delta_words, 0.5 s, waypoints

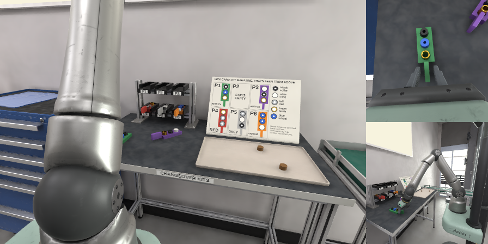R -294 356 719, 11 88 47, 97 0 -22, 34. Base. Camera 385, 0 35 94, 100 -1 0

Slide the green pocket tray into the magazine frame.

R right 1 down 6 away 2 tipaway 0 close 34
